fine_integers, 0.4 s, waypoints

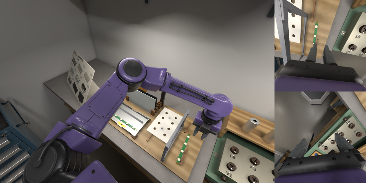R 401 -281 241, 0 0 -100, 57 82 0, 94. L 536 42 150, 0 0 -100, 13 -99 0, 25. Base. Camera 113 55 700, 55 50 -67, 67 -74 0
40056,-28079,24117,-9430,-29948,66,9400,53561,4212,15021,-31308,-1996,14,2537,0,0,0

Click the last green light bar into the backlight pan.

40019,-28012,24142,-9429,-29947,63,9400,53387,7363,2244,-31327,-2002,3,2537,0,0,0
